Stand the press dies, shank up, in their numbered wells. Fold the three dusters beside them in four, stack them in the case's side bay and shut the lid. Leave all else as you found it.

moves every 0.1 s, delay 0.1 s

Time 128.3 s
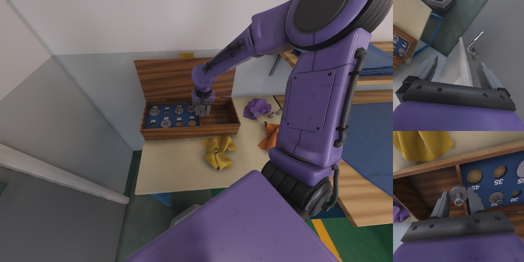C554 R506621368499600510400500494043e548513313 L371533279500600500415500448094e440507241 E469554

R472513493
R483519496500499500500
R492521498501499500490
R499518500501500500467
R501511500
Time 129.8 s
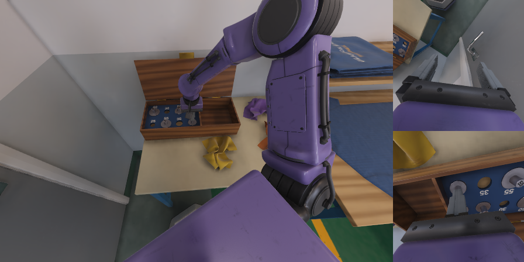C554 R495628365499599510400500492000e538515315 L371533279500600500415500448094e440507241 E469554

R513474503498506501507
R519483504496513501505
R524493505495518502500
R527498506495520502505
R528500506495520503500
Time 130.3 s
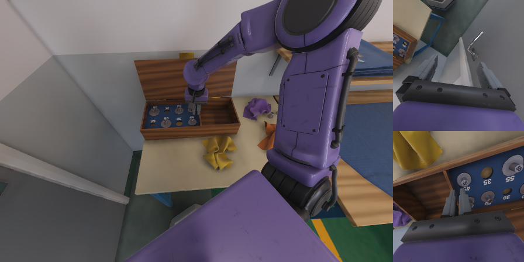C554 R502618367499600507400498505011e544512312 L371533279500600500415500448094e440507241 E469554

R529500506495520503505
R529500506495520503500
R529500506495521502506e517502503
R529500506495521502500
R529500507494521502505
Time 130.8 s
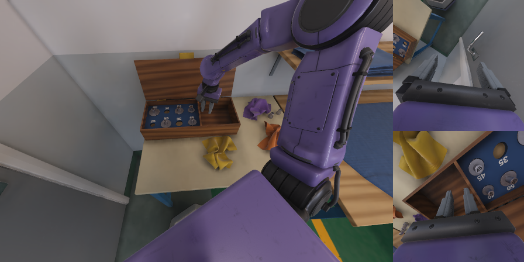C554 R515618369495600500407495537027e552512313 L371533279500600500415500448094e440507241 E469554

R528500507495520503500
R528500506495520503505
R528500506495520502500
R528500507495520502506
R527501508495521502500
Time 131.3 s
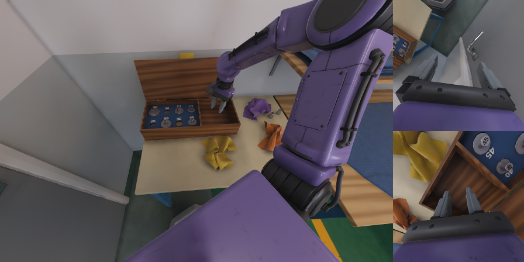C554 R528618372490599494424496565037e559513313 L371533279500600500415500448094e440507241 E469554

R527502508495521503504
R526502509495521503500
R525503510496520503500
R524503511497520504500
R522504512498520504500
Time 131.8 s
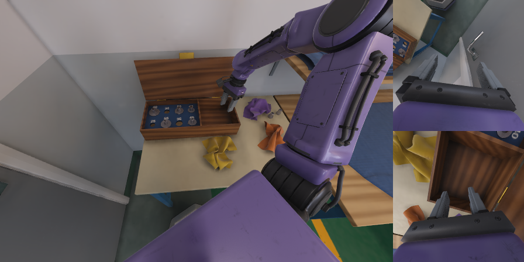C554 R540619376483598491449499586047e564516315 L371533279500600500415500448094e440507241 E469554

R521504513499521505500
R521505513500521505500
R520505514500521505500
R520505514500520505500e515508502
R520505515500521505500e515508502
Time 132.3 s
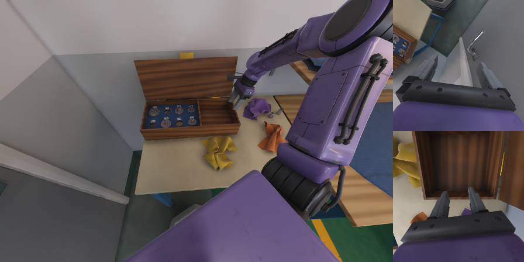C554 R549621382473596496480498598047e570519317 L371533279500600500415500448094e440507241 E469554

R520505515500521505500e514508502
R520505515500521505500e512508503
R520506516500520504500e511508503
R519506516500521504500
R518506517500520505500
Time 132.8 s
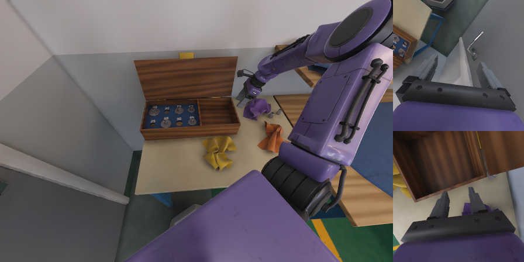C554 R558623388466594505510498600047e576522318 L371533279500600500415500448094e440507241 E469554

R516507519500519505500
R513510523501517505500
R506513528501513505500
R500516533502510505500
R496517537503507504500
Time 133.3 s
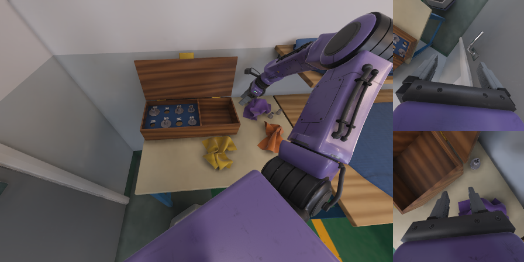C554 R565628399461591516540500592047e580529322 L371533279500600500415500448094e440507241 E469554

R494518538503506504500
R492518536503504504500
R490517533502502504500
R488514526502494502500
R487512518501486501500
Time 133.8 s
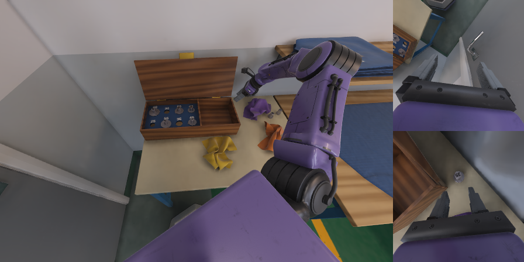C554 R563636415457587522548501588047e578543331 L371533279500600500415500448094e440507241 E469554

R486509512501482500500
R488508508501483500500
R490506505501487501500
R494504503500491501500
R497502502
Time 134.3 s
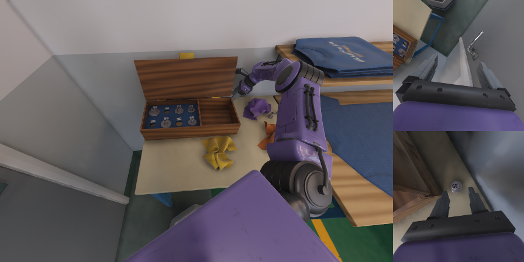C554 R557640421452587513527500596047e574557338 L371533279500600500415500448094e440507241 E469554

R499501501500498500500
hold
hold
R498500500500499500500
R496501500500497500500
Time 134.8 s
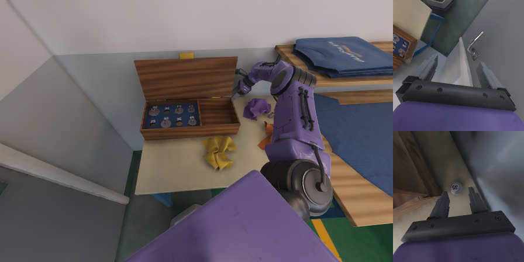C554 R556641421451587511522500597047e573560339 L371533279500600500415500448094e440507241 E469554

R494503499501493500500
R492505499501491500500
R490506499501489500500
R489507499500489500500
R491509499500490499500
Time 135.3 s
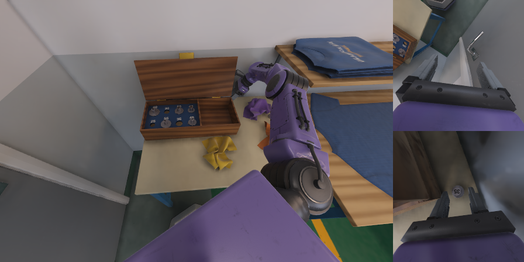C554 R553643421450587506510500599047e571564340 L371533279500600500415500448094e440507241 E469554

R492511499500492499500
R493512499500494500500
R494512499
R496510499500498500500
R497506500500499500500
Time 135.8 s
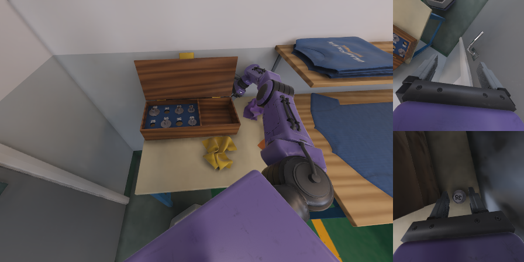C554 R550647421451587500500500600047e566573341 L371533279500600500415500448094e440507241 E469554

R499503500
hold
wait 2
R501501499
R501501499500499500460
R501501500500499500460
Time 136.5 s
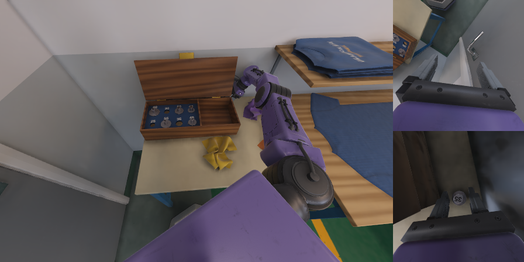C554 R549649421451587500499500600047e565575342 L371533279500600500415500448094e440507241 E469554

R500500500500500500464
hold
hold
hold
R504495501500504500500
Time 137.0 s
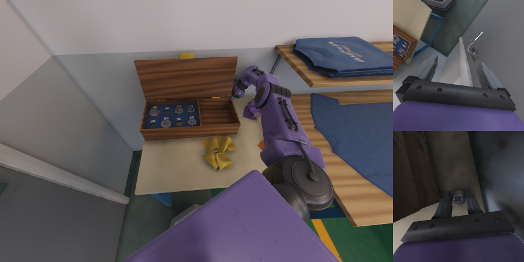C554 R549649421451587500499500600034e565575342 L371533279500600500415500448094e440507241 E469554

R508490501500508500500
R514482502500513500500
R516478502500516500500
R515480502500515500500
R511485501500511500500
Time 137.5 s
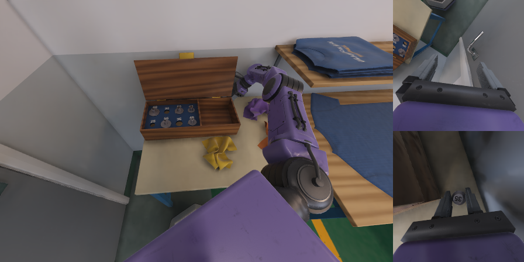C554 R554644421451587507513500599034e570565340 L371533279500600500415500448094e440507241 E469554

R506492500
hold
hold
R500499500
hold
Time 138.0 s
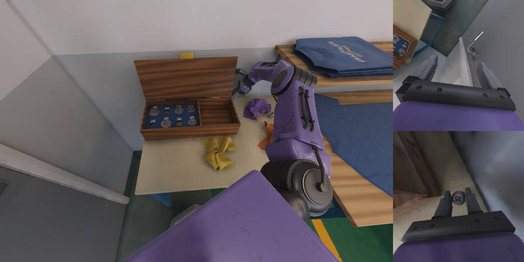C554 R557641422452587511523500597034e573560339 L371533279500600500415500448094e440507241 E469554

R500499500500501501500
R502496499500504501500
R504492497500507500500
R507487494500511500500
R509484492500514500500
R510482491500515500500
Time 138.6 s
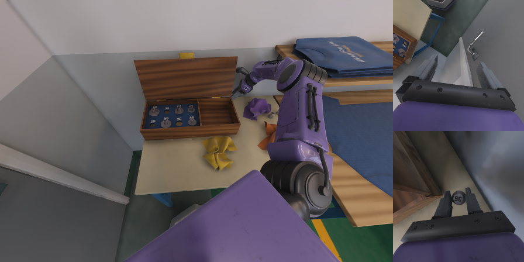C554 R558639421453587515530500595034e575555337 L371533279500600500415500448094e440507240 E469554

R510483492500515500500
R508487494499512500500
R506491496499509500500
R503495498
R501497499
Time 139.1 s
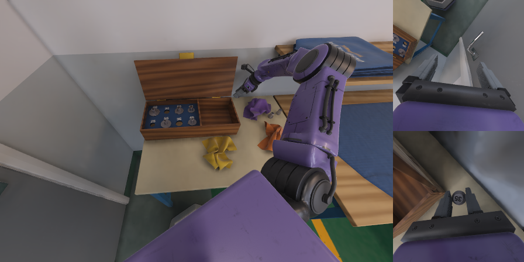C554 R562632418456587524549500587034e578544332 L371533279500600500415500448094e440507241 E469554

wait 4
R499499499
hold
hold
hold
R501496495
R501493490
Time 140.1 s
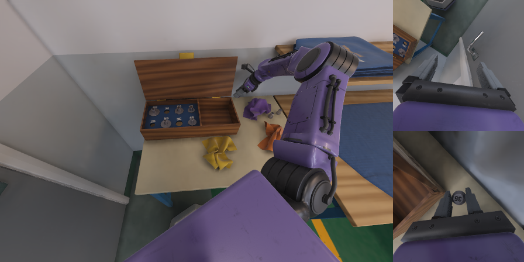C554 R562632417457587525550501586034e578543331 L371533279500600500415500448094e440507241 E469554

R502490484
R503488480
R503486477
R503485476500500500500
R503486477
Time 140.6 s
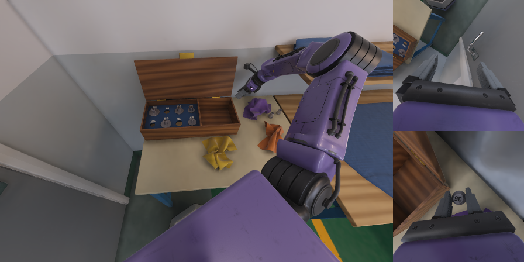C554 R563628411457587525551500586034e581535326 L371533279500600500415500448094e440507241 E469554

R503487479
R502490483
R502492488
R501496493
hold
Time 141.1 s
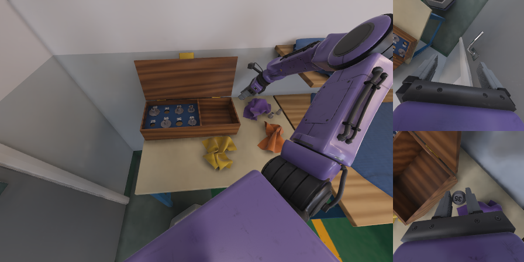C554 R564622402457587525551500586034e583528319 L371533279500600500415500448094e440507241 E469554

hold
hold
R499499498
R497499495500499500500
R494499490500498500500
R491499485500497500500
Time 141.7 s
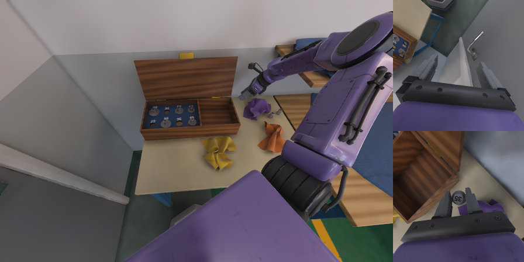C554 R564622401457587525550500586034e583527318 L371533279500600500415500448094e440507241 E469554

R488498479500495500500
R485498474500494500500e494485488
R482497469500493500500e486482489
R480497468500493500500e480480489
R476498469500492500500e477481491
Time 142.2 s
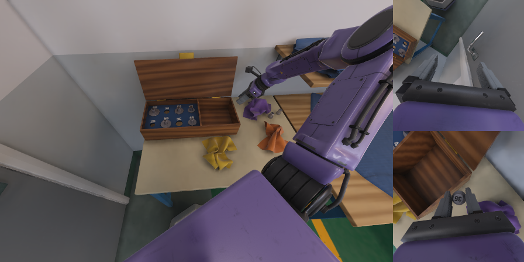C554 R558622391455587522544500590034e581521314 L371533279500600500415500448094e440507241 E469554

R473499471500492500500e475483494
R470499475500492500500e472485496
R468499479500493500500e474488497
R465499484499493500500
R464499487499494500500
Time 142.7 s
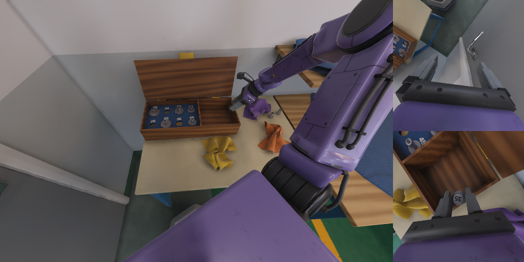C554 R546621379453587517533499594034e570514310 L371533279500600500414500448094e440507241 E469554

R463499490500494500500
R463499492500494501500
R462500492500494501500
R462500492500494500500
R462500492500494500500
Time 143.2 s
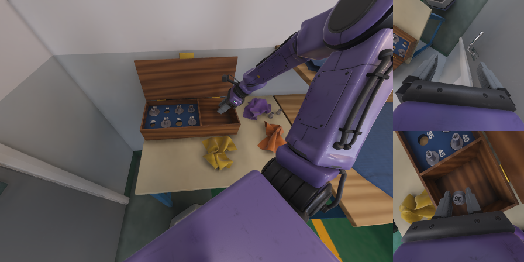C554 R531621375452587512524500597034e563512311 L371533279500600500415500448094e440507241 E469554

R462499492500494500500
R462499492500495501500
R462499492500494500500
R463499493500494500500
R463500493500494500500
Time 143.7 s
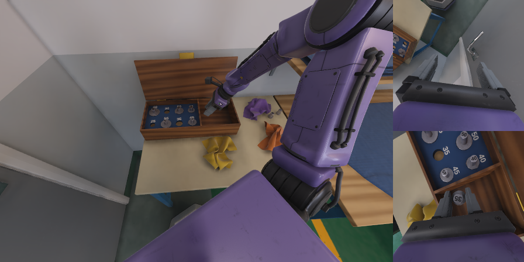C554 R512621371451587507515500599034e555512312 L371533279500600500415500448094e440507241 E469554

R463499493500495501500
R462500492500495501500
R463499492500494501500
R463500492500494500500
R463499492500494500500
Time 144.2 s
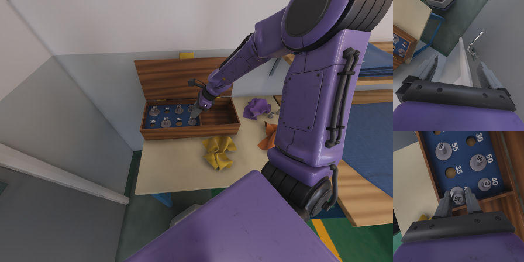C554 R494622368450587503506500600034e547513314 L371533279500600500415500448094e440507241 E469554

R463500492500494500500
R465504493501494500500
R469509494500495500500
R480515496
R491518498500499501500
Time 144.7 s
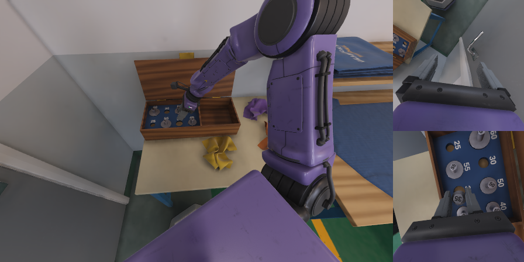C554 R478623364451587498496500600034e537516315 L371533279500600500415500448094e440507241 E469554

R499517500
R501512500
hold
R500502499
hold
